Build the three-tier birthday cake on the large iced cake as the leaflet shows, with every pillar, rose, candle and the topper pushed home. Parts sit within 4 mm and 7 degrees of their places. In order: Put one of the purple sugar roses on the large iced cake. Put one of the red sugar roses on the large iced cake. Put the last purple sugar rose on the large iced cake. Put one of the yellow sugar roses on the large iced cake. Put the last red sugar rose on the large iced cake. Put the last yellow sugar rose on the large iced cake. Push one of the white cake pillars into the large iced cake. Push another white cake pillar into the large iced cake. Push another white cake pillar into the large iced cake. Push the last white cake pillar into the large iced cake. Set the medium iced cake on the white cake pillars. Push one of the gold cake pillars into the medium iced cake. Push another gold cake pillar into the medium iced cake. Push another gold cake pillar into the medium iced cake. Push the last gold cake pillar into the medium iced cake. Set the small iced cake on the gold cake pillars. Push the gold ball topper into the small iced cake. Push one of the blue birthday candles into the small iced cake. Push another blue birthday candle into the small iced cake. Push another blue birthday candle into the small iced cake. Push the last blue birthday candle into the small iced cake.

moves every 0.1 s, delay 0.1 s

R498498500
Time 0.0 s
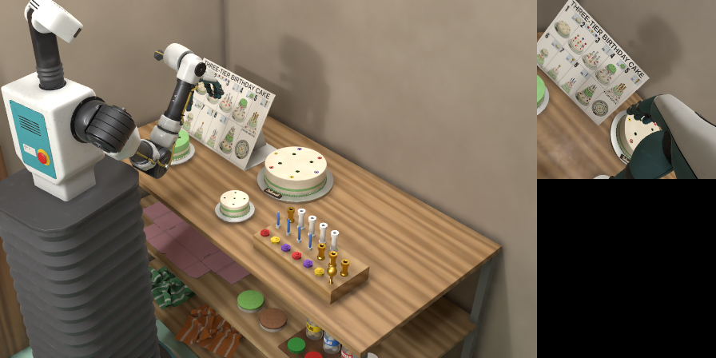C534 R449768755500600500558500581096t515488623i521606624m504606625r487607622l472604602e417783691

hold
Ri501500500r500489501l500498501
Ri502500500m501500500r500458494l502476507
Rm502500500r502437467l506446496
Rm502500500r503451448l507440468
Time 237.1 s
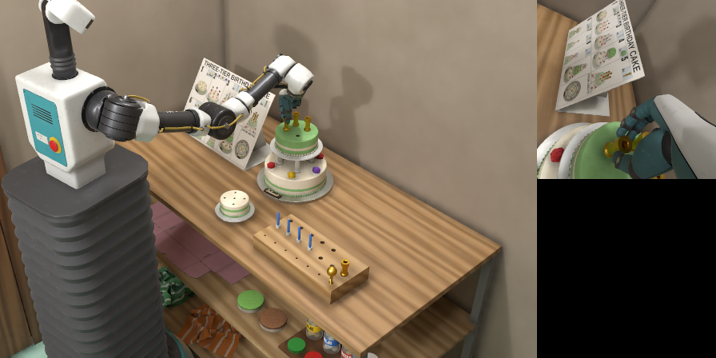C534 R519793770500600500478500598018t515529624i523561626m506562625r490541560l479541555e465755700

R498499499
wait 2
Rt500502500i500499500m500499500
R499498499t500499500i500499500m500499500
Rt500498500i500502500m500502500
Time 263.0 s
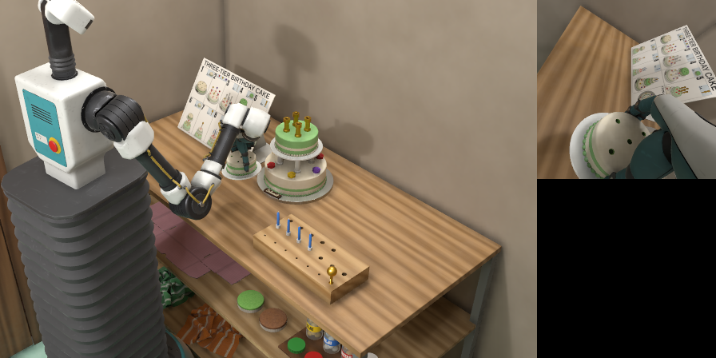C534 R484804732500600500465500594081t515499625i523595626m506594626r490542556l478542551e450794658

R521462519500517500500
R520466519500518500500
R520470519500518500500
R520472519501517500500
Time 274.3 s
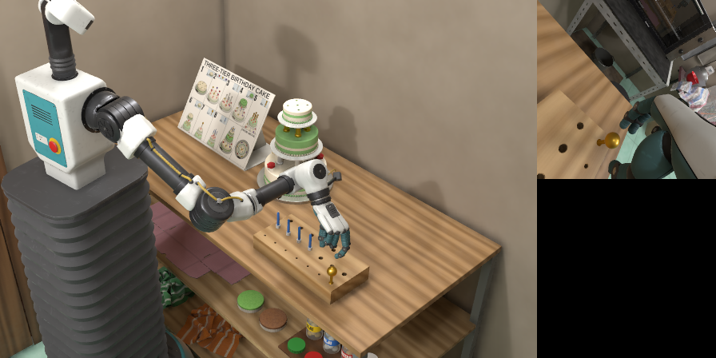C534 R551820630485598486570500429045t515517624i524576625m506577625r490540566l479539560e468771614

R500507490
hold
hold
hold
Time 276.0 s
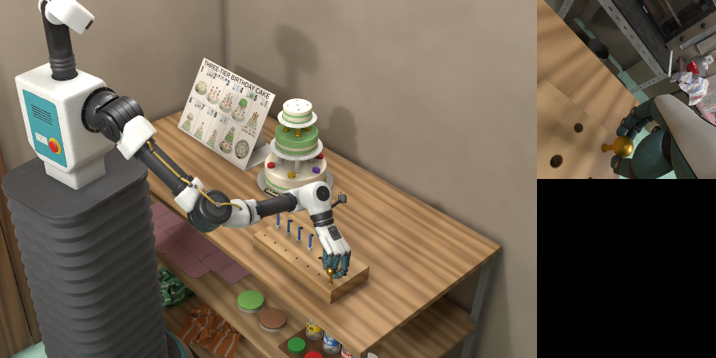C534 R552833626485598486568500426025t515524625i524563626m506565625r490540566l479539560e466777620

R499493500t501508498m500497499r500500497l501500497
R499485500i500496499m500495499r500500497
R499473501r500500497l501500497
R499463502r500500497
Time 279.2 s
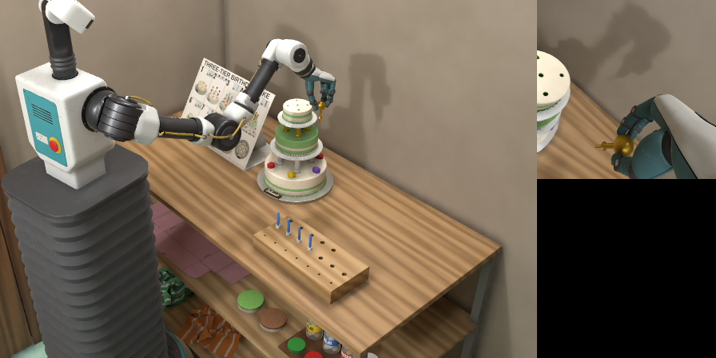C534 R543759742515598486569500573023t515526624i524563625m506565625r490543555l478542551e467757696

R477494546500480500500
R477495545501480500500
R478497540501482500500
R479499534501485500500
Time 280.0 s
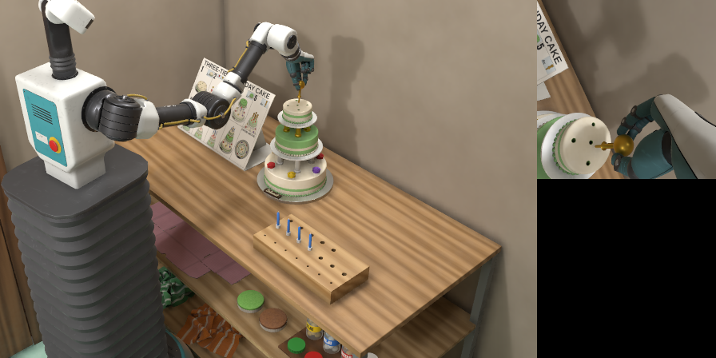C534 R529759771519598493531501595023t515526624i524563625m506565625r490543555l478542551e460749707

hold
hold
hold
R496500500498500496500
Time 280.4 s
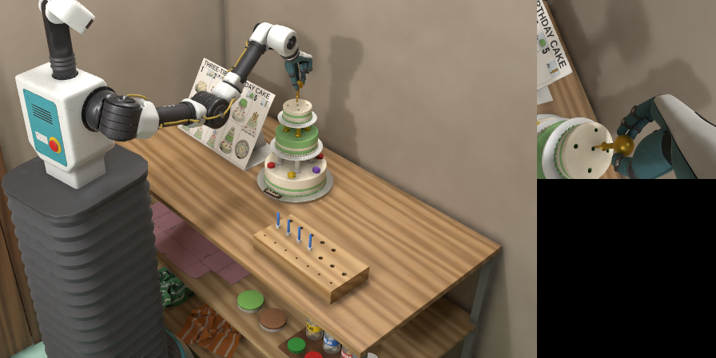C534 R528760771519598494530500595023t515526624i524563625m506565625r490543555l478542551e460749707

R494502501497500493500
R494503502497500494500
R497502500
R498505499
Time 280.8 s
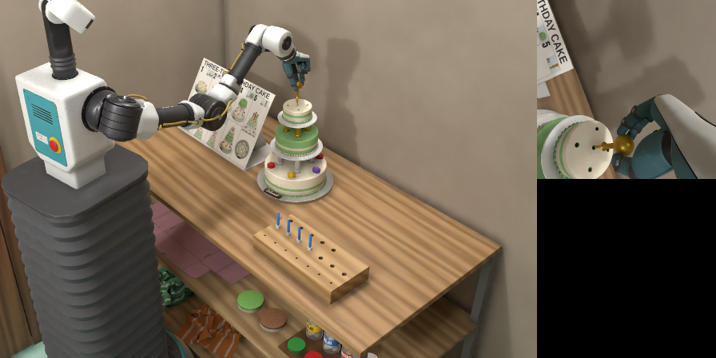C534 R527761772526596491530501595023t515526624i524563625m506565625r490543555l478542551e457752708

R499507499
R499504499
hold
hold
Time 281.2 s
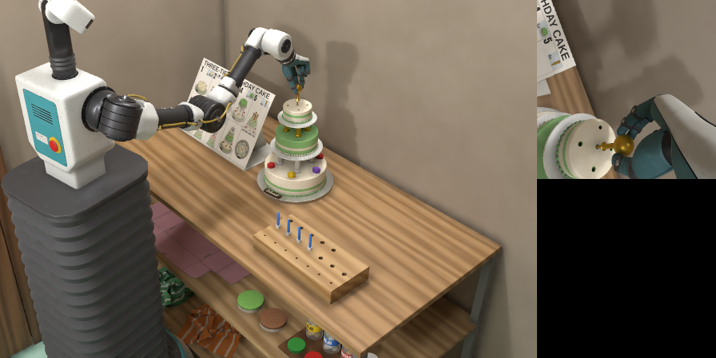C534 R528763771526596491530501595023t515526624i524563625m506565625r490543555l478542551e457753708

hold
R498504500
R498509500
R498512500
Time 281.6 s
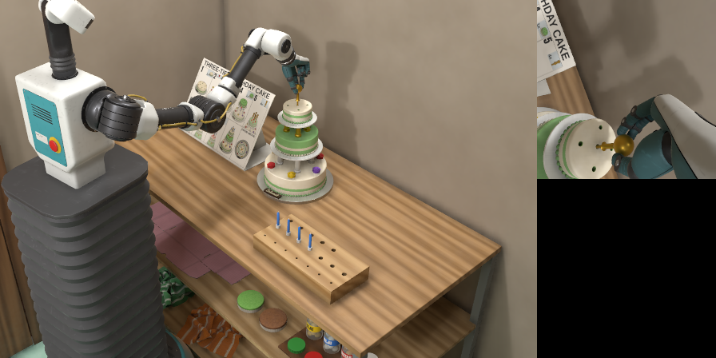C534 R527765771526596491530501595023t515526624i524563625m506565625r490543555l478542551e457755707

R498509500
R498504500
hold
R498499499
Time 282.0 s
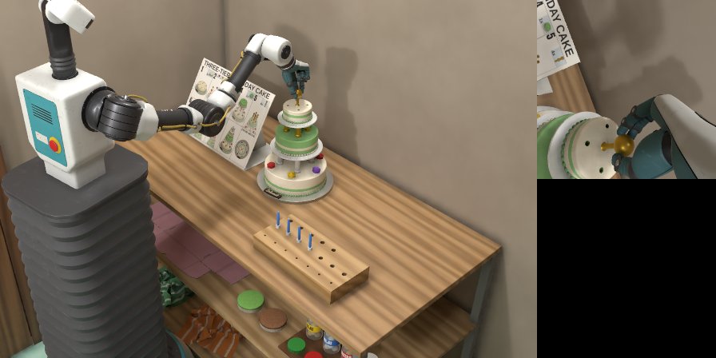C534 R527768772526596491530501595023t515526624i524563625m506565625r490543555l478542551e456756707

hold
hold
hold
Rm501494497
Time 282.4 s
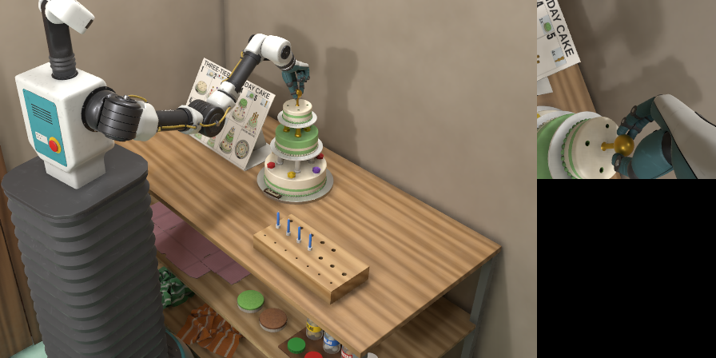C534 R527768771526596491530501595023t515526624i524563625m506565625r490543555l478542551e456756707

R499499500
hold
hold
hold
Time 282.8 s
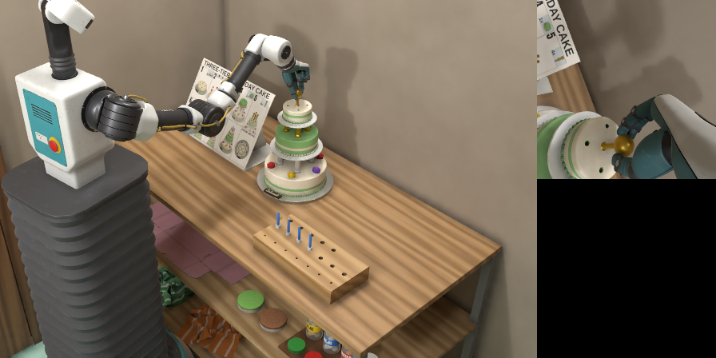C534 R528768772526596491530501595023t515526624i524563625m507565625r490543555l478542551e456756707

Rt500506499i500498500m500497499
R498498499t501500500i500500501m500499500
Rt500498500i500502500m500502500
Rt500496500i500504500m500504500
Rt500495500i500508499m500507500r500499502l500499501
Ri500507500m500506500r500498506l501498505
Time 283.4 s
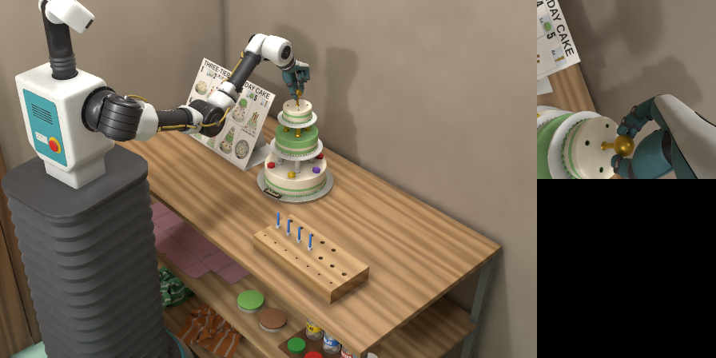C534 R527768771526596491530501595028t515524624i524565625m507567625r490543555l478542551e456756707

Rt500499500i500505500r500499504l500499504
Rr500499503l501498504
Rr500499505l500499504
R498497500l501499504
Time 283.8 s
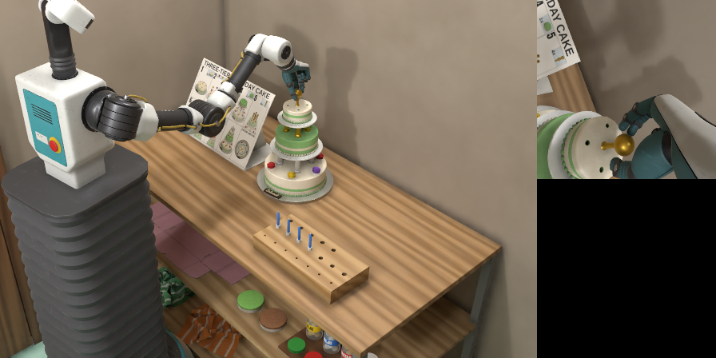C534 R527768771526596491530501595037t515521624i524572625m507573625r490541561l479539556e456756707

Rm499500500r500500504
hold
R498498500
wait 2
R498488500t500505500i500496500m500495500
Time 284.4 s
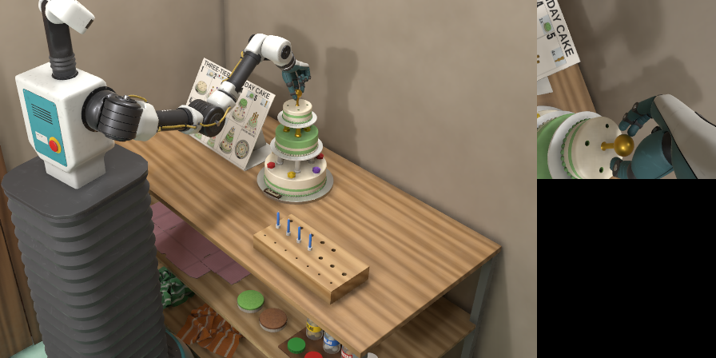C534 R527768771526596491530501595037t515521624i524573625m506573625r490540566l479539559e456756707

R497478499
R494470494i500496500m500495500
R489470488t500504500i500496500m500496500
R482477478t500502500i500499500m500499500
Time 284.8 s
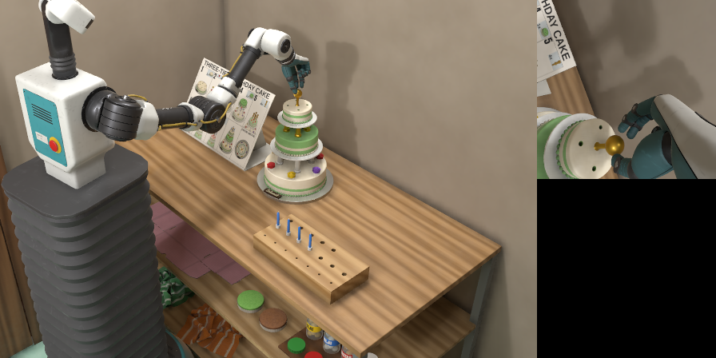C534 R527762771526596491530501595028t515525624i524569625m506568625r490540566l479539559e457754708

R477488472t501512497i499494499m500494498r500500498l500501499
R476499471t500504499i499498499m500498499r499500500l500501500
R479504475t501511497i499494498m500494498r500500498l500501499
R485509482t500499501i500500501m500501501r500500501l500500501
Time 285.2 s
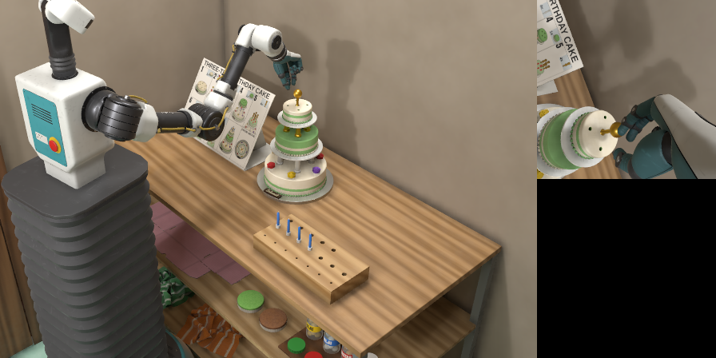C534 R518756760526596492530500595015t516533623i523564624m506563624r490540565l479539559e455763704

R490512489t500505499i500498500m500498500r500500499l500500499
R494508495t499492502i501503501m500503501r500500502l500499501
Rm500503501r500500501
hold
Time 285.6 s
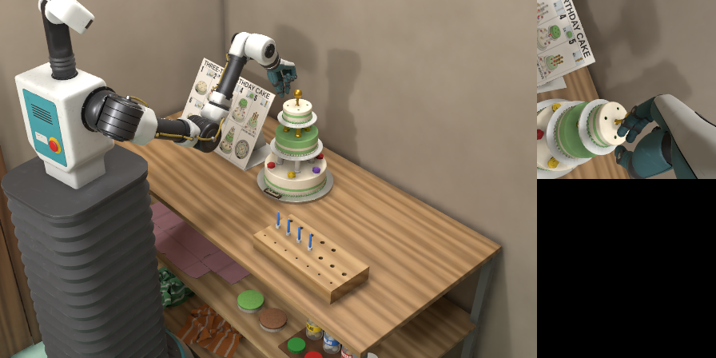C534 R515760756526596491530501595015t515533623i523563625m506563624r490540565l478539559e453767702

hold
B499497502
B497488509
B495477519
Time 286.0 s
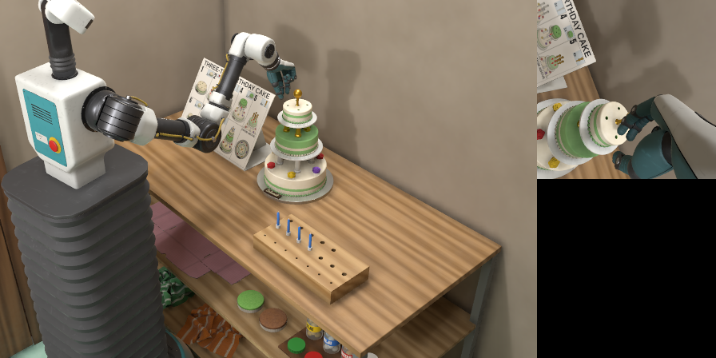C534 R515760756526596491530501596021t515529624i524565625m506565625r490540566l478539559e454767701

B494468526
B494465528
B494468525
R499499500 B495478518
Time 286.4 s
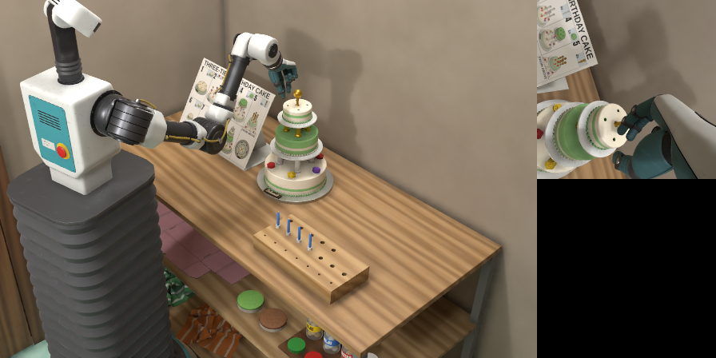C534 R518760756527596493523501597021t515529624i524565625m506565625r490540566l478539559e461767697

B498490508
hold
hold
hold
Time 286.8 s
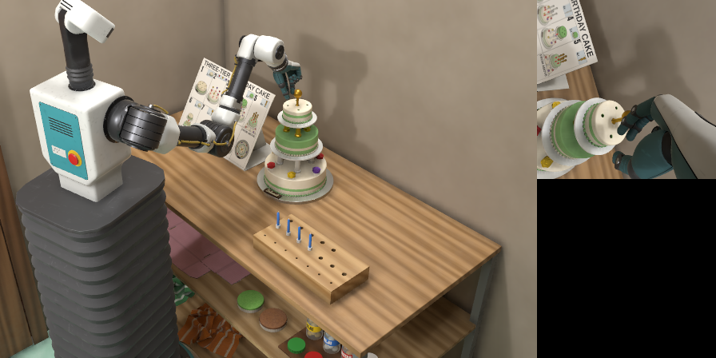C534 R518760757527596494520501598022t515529624i524565625m506565625r490540566l478539559e461767698

hold
hold
hold
hold
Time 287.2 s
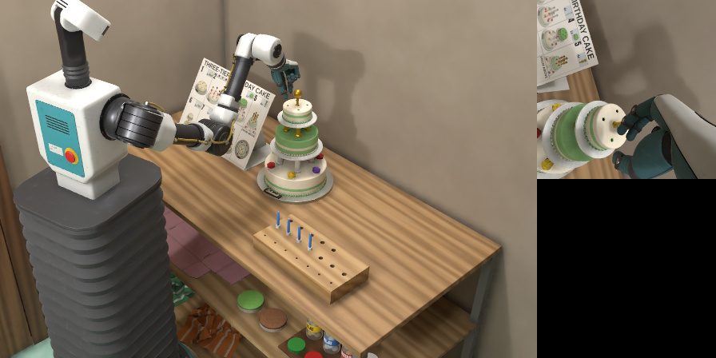C534 R519760756527596494520501598022t515529624i524565625m506565625r490540566l478539559e463767696

hold
hold
hold
R498501489501502501500
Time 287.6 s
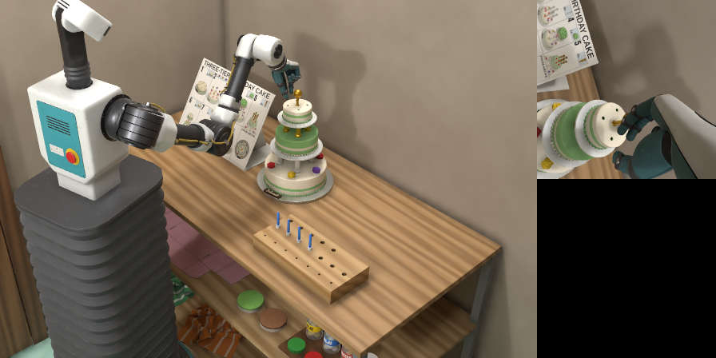C534 R519760756527596494520501598022t515529624i524565625m506565625r490540566l478539559e462767697

R498506478501505502500
R497515468502508503500
R495522463502510503500
R494528459502511504500
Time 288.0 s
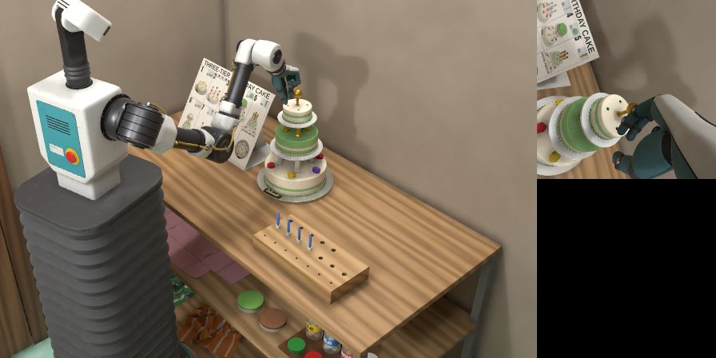C534 R518765747523597494528499596022t515529624i524565625m506565625r490540566l478539559e463776688

R494532456502511505500
R495534455503511505500
R495535456503511504500
R494536456502512504500
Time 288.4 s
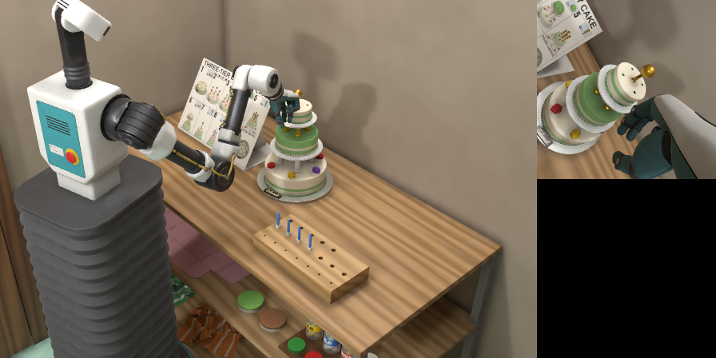C534 R517778730517598494542498591022t515529624i524565625m506565625r490540566l478539559e465790666

R494536457502512505500
R495537457502511505500
R495537458503511504500
R495538458503511504500
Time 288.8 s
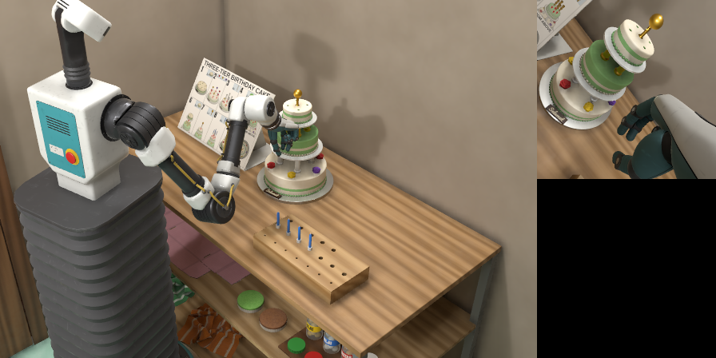C534 R515794713510599495556498583022t515529624i524565625m506565625r490540566l478539559e467794635

R495539459503511504500
R495538462502510504500
R495537466502509504500
R496533472502507503500
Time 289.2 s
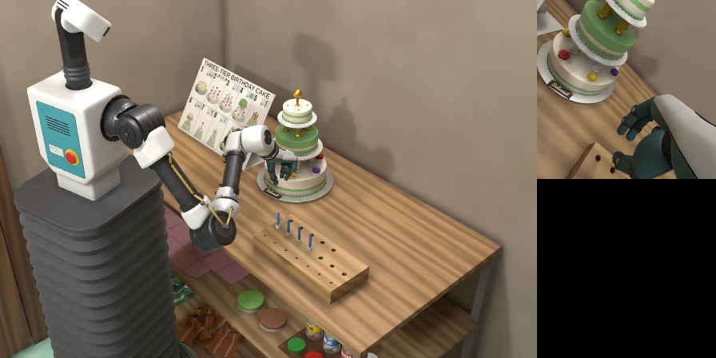C534 R513810696504600498568499574022t515529624i524565625m506565625r490540566l478539559e469784604

R497529478501506502500
R498525485501504502500
R498521490500503501500
R499512496
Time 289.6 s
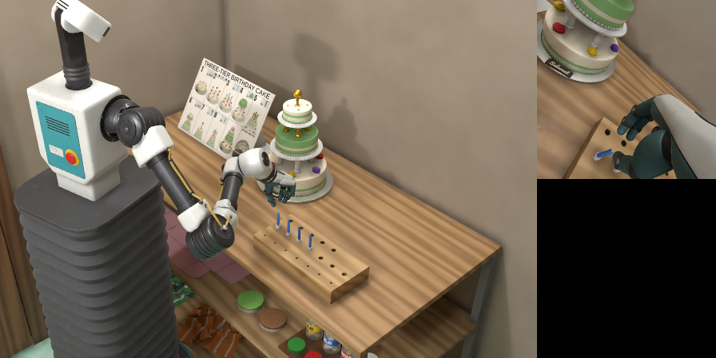C534 R512820688501600500573500569022t515529624i524565625m506565625r490540566l478539559e468779595

hold
R500499502500500500500
hold
hold
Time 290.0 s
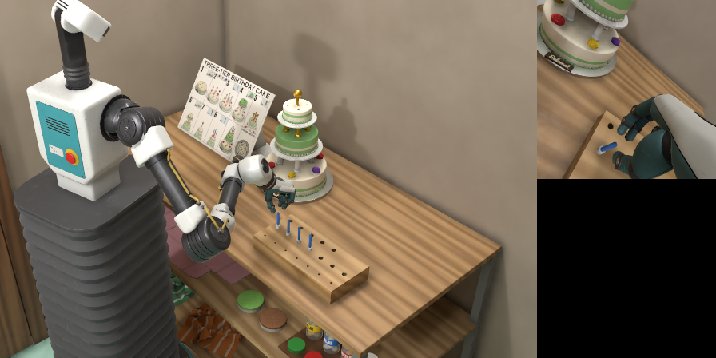C534 R512823687500600500574500568022t515529624i524565625m506565625r490540566l478539559e466780595

R499499501
R499501501t500505500i500496500m500495500
R500510502
R501520504i500496500m500495500
R500522504t500504500i500496500m500495500
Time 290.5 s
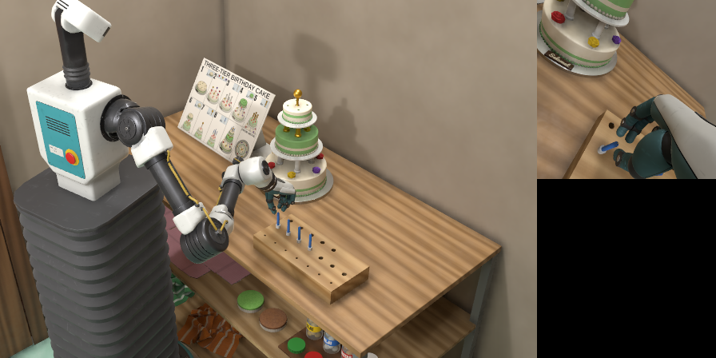C534 R513826687500600500574500568014t515533624i524561625m506561625r490540566l478539559e465781595

R500516503i500496500m500495500
R499508501t500503500i500496500m500495500
Rt500504500i500496500m500495500
Rt500504500i500496500m500495500
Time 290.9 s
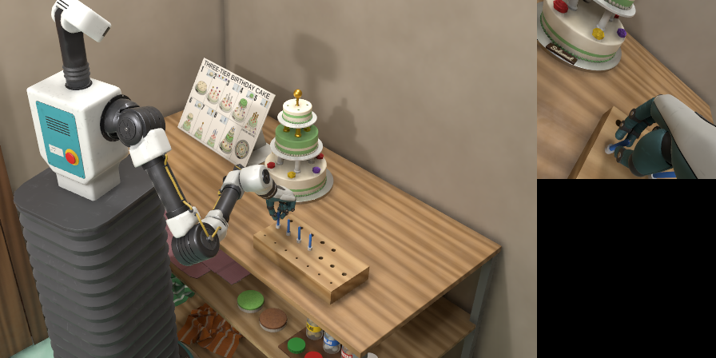C534 R513832688500600500574500568003t515537624i524556625m506554625r490540566l478539559e459788599

Rt500504500i500495500
Rt500501500i500497500m500499500
Rt500504499i499498499m500499499r500500499l501501499
Rr500500497l501501498
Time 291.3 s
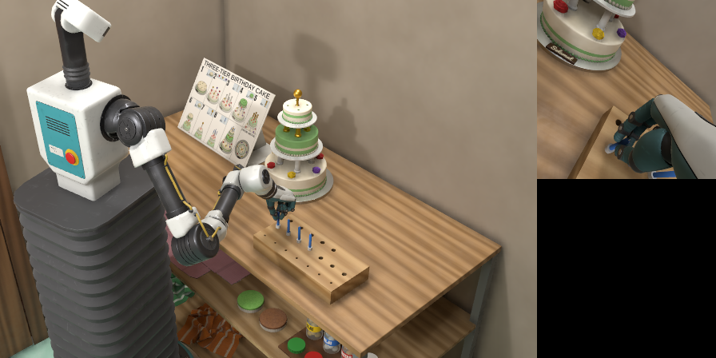C534 R513832688500600500574500568000t515538625i524554626m506552626r490540566l479539559e459788599

Rt500506499i499497499m500497499l501500497
R500499501r500500497l500500497
R501500502t501505498m500497499
Rr500501498
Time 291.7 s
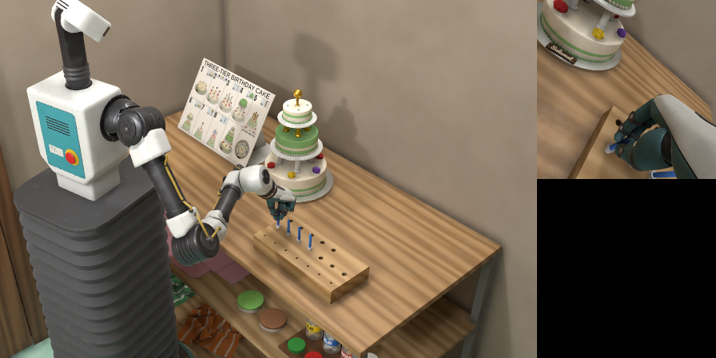C534 R513832688500600500574500568000t515540625i524554626m506551625r490540562l479539556e459788599

R500500502
hold
hold
R500491502
R500481502
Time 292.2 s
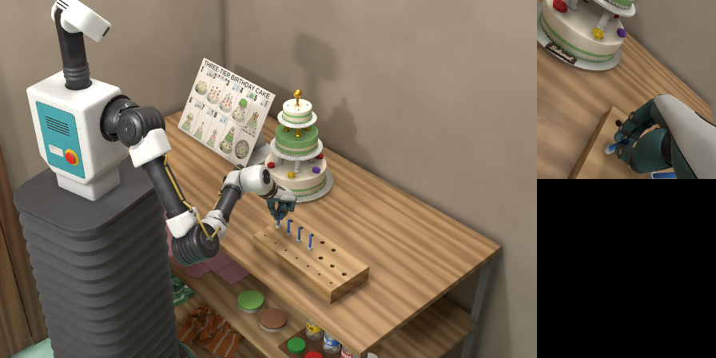C534 R513832688500600500574500568000t515539624i524553626m506550625r490541561l479539555e459788599

R500469502
R500461504
R501452509500498500500
R503447515500496500500
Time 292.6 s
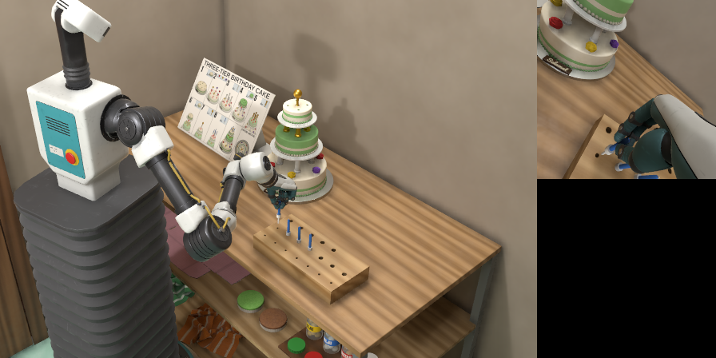C534 R514817689500600500573500568000t515539624i524554626m506550625r490541561l479539555e471776596

R505447522500495500500
R507448528500494500500
R509453533500493500500
R509456537500492500500
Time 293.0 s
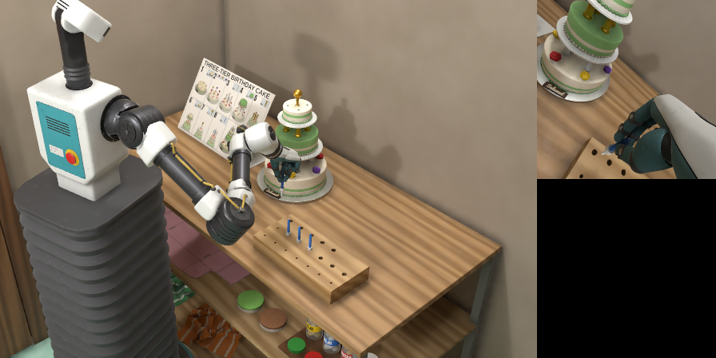C534 R517797699501600500567500574000t515539624i524554626m506550625r490541561l479539555e482773606

R510458540500491500500
R511460543500490500500
R512462545500489500500
R513464547500489500500
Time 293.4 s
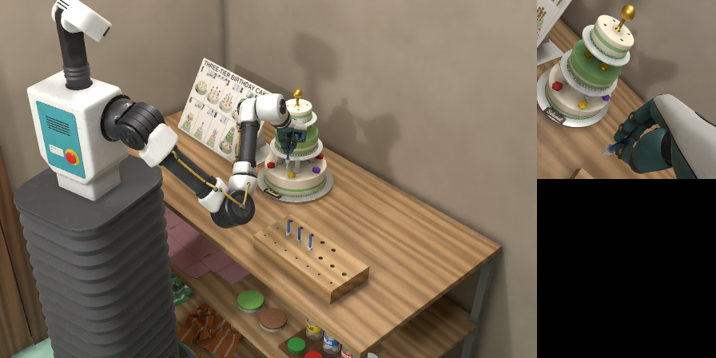C534 R521781715500600500557500582000t515539624i524554626m506550625r490541561l479539555e480784640

R513466547500489499500
R513467548500489499500
R513469549500488499500
R513471550500488499500
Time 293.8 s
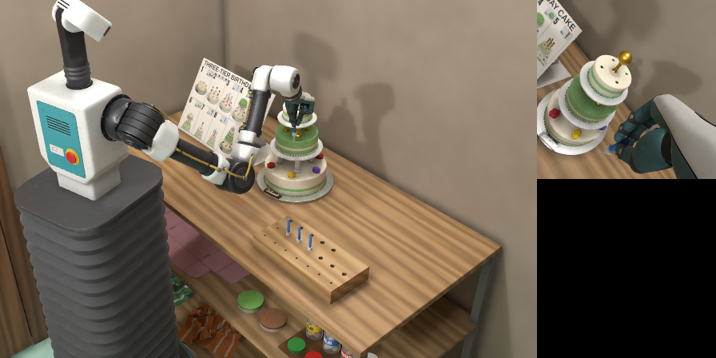C534 R526770732499600500545501590000t515539624i524554626m506550625r490541561l479539555e479779664

R513475550500488499500
R514477551501488499500
R514481549501488499500
R513485546501489499500
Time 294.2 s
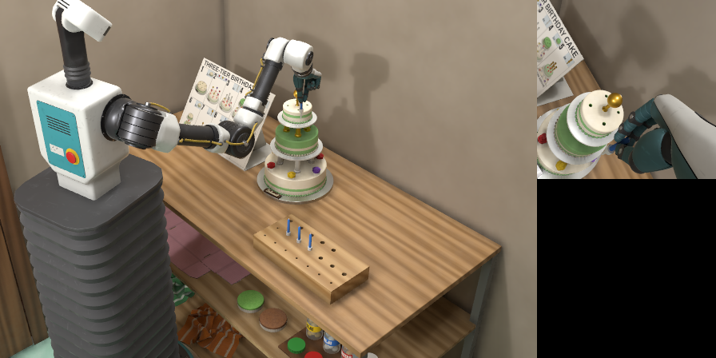C534 R532760755499600499526501597000t515539624i524554626m506550625r490541561l479539555e478757690

R511490540501491499500
R510495534501493499500
R508501524501495499500
R505506516501496499500
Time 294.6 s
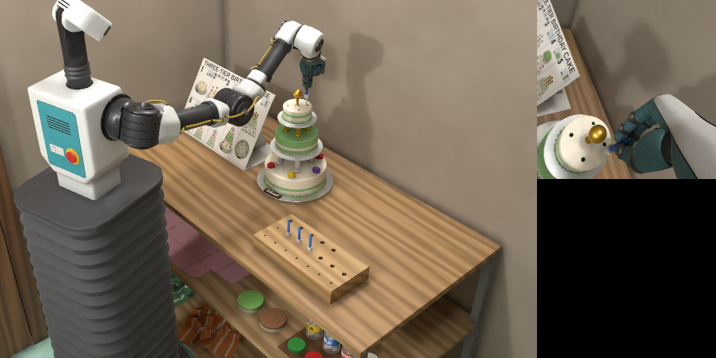C534 R536758770500600499514501599000t515539624i524554626m506550625r490541561l479539555e478738699

R502506507
R500502502
hold
hold
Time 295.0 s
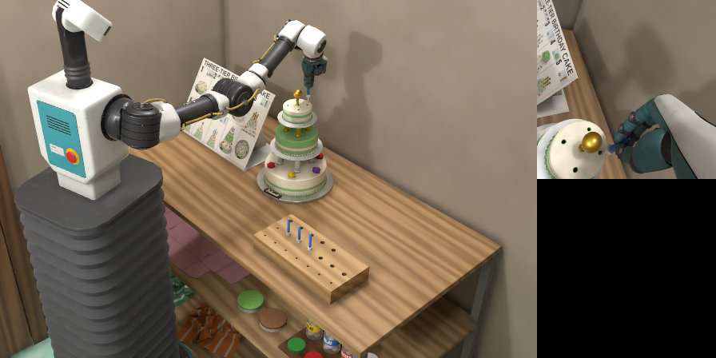C534 R537760772500600500513500599000t515539624i524554626m506550625r490541561l479539555e478735700

hold
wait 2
R498498498
hold
R498498498
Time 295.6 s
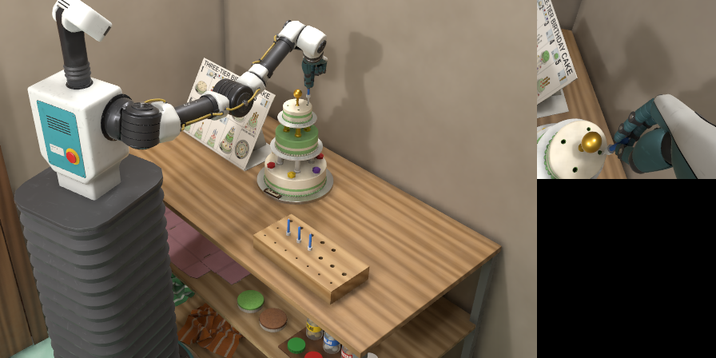C534 R537760772500600500513500599000t515539624i524554626m506550625r490541561l479539555e478736699

hold
hold
R497498497504500501500
R497499495508500502500
R497500495507500502500
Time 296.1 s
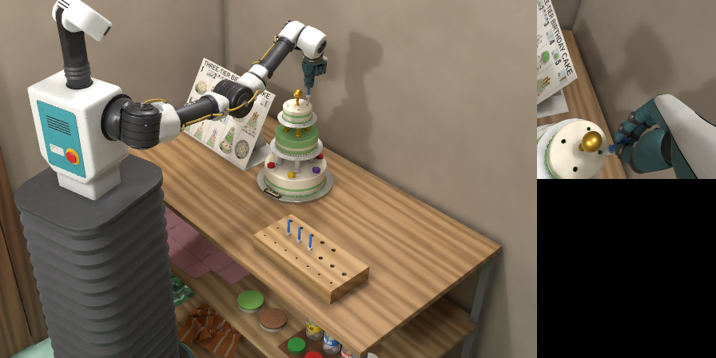C534 R537760772499600503513497599000t515539624i524554626m506550625r490541561l479539555e479740697

R498500498
hold
R497501500
R497503500
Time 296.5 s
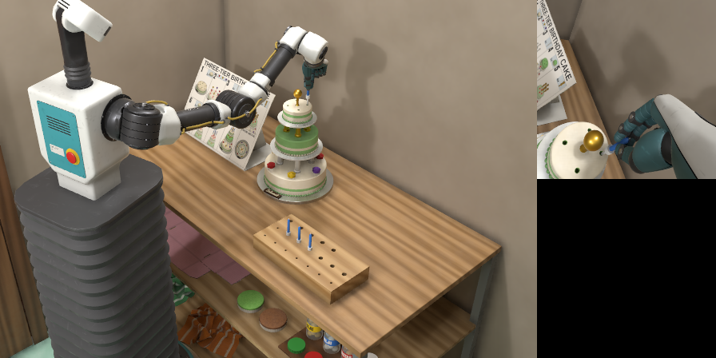C534 R537761771498600508513493599000t515539624i524554626m506550625r490541561l479539555e479743696

R498506499
R499504499
hold
hold
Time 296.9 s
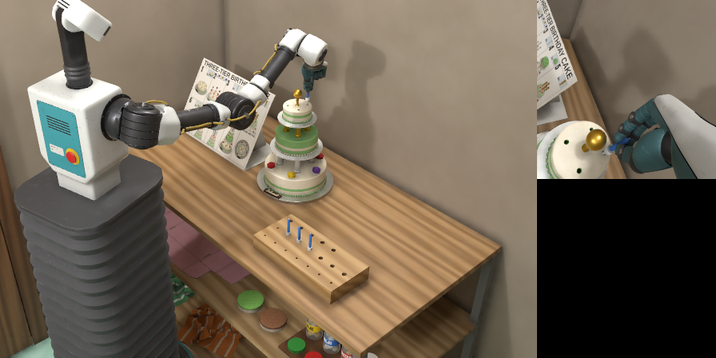C534 R537763771498600508513493599000t515539624i524554626m506550625r490541561l479539555e479744696

hold
hold
hold
R497498499
hold
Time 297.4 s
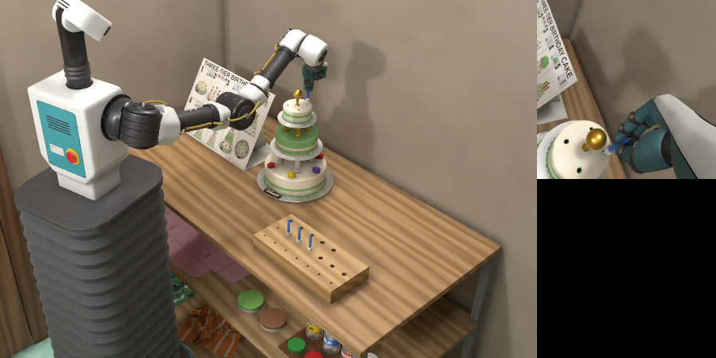C534 R537763771498600508513493599000t515539624i524554626m506550625r490541561l479539555e479744696

R497498500
hold
hold
hold
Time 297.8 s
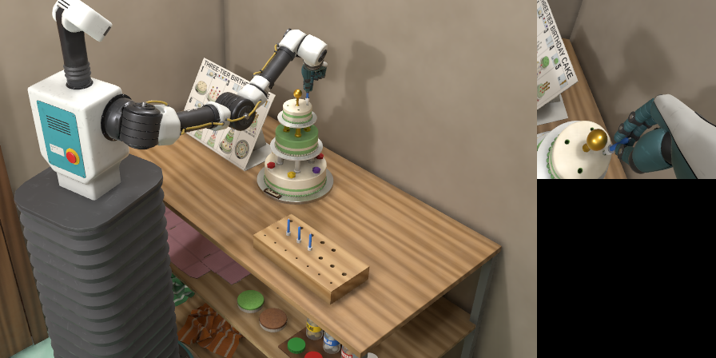C534 R536763771498600508513493599000t515539624i524554626m506550625r490541561l479539555e479744696

R498506499
R498513499
R498512499
hold
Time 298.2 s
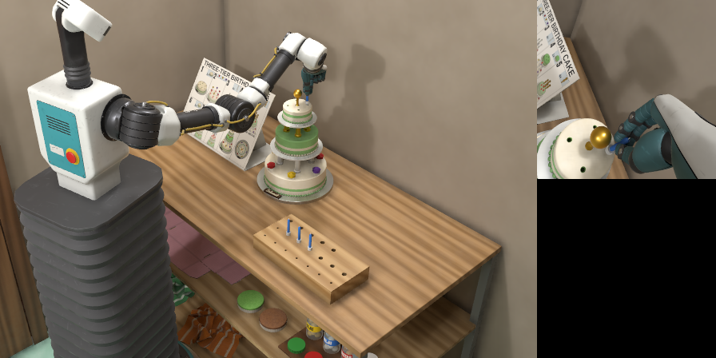C534 R536767771498600507513493599000t515539624i524554626m506550625r490541561l479539555e479746696

hold
Rt500504499l500501499
R498498499t500502499i499500499m500502500r500500501l500501500
Rt500497500i500504499m500507500r500500502l500500502
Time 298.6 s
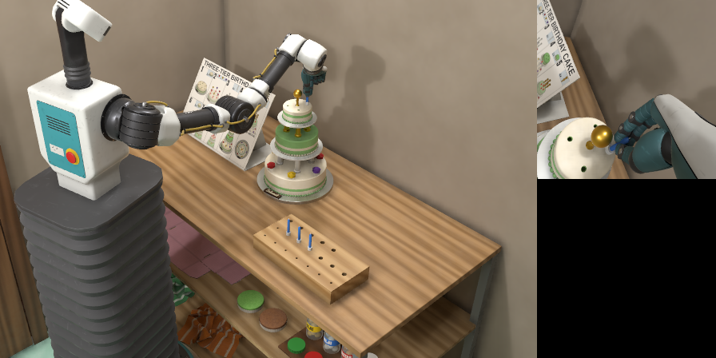C534 R536767771498600508513493599000t515539624i524554626m506550625r490541561l478540555e479747695

Rt500493500i501508500m500511500r500499505l501498503
Ri500506500m500510501l500499504
Ri499504500m500508501l500500502
Ri499501500m500503500
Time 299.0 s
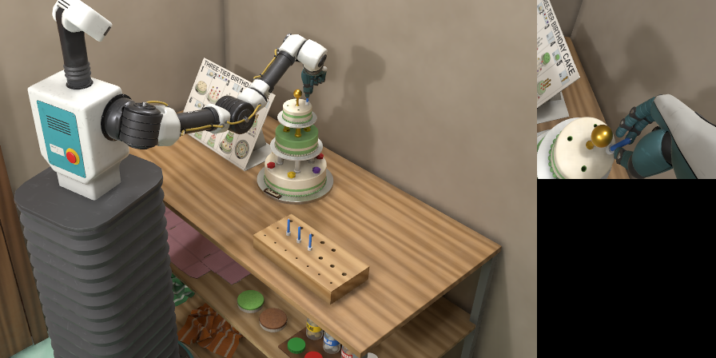C534 R536767771498600508513493599014t515533624i524561625m506562625r490540566l478539559e479747695

Rm501500500
R498492500t500496500i500503500m500502500
R498481500
R497471495500502500500
